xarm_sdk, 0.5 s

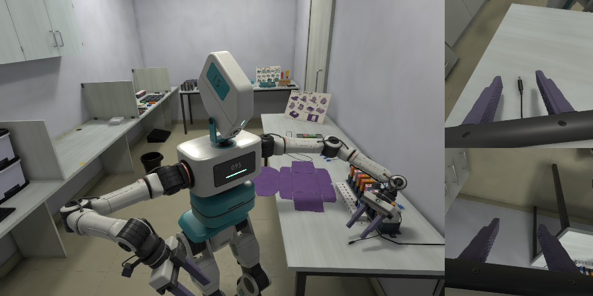R 427 -330 222, 33 47 -82, -82 57 0, 70. L 456 386 66, -17 -69 -71, -97 25 0, 62. Base. Camera 872 -534 860, -76 50 -40, 57 82 -6
right.set_servo_cartesian([426.9, -329.7, 221.7, -179.8, 35.1, -124.6])
right.set_gripper_position(466)
left.set_servo_cartesian([456.2, 386.1, 65.9, -179.9, -45.1, -104.3])
left.set_gripper_position(410)
base.move(0.0, 0.0, 0.0)

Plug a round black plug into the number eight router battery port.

right.set_servo_cartesian([427.0, -329.8, 221.6, -179.8, 35.1, -124.6])
left.set_servo_cartesian([456.2, 384.2, 57.0, -179.6, -44.7, -104.1])
left.set_gripper_position(151)
base.move(-0.2, 0.0, 0.0)
